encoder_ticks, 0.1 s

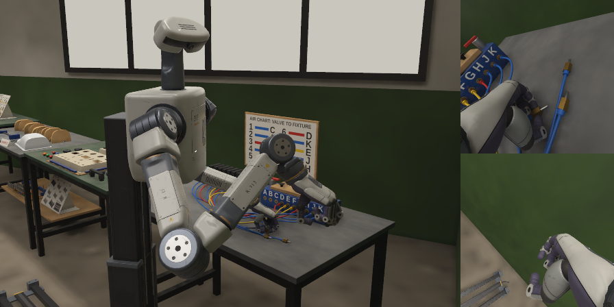R joints 27 38 -14 127 34 -103 32, 499 -257 317, 0 0 -100, 100 0 0, 16, tips 17 25 106, 17 69 108, 6 44 74, -10 41 66, -22 40 60. L joints -41 31 12 109 22 -35 27, 304 413 -6, 3 -10 -99, -95 -31 0, 4, tips 17 -31 105, 19 -58 107, 6 -44 73, -10 -40 66, -21 -39 59. Torso joints 885. Base. Camera 479 -1259 728, -19 96 -22, 98 20 0
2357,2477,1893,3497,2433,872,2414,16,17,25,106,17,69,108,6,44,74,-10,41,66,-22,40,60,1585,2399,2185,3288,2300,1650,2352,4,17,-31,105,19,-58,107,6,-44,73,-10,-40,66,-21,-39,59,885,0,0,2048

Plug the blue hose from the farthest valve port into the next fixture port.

2359,2476,1891,3496,2432,872,2414,16,17,25,106,17,69,108,6,44,75,-10,41,66,-22,40,60,1585,2398,2183,3284,2301,1651,2351,0,21,-58,90,24,-36,90,6,-44,71,-10,-40,63,-21,-39,57,885,0,0,2048
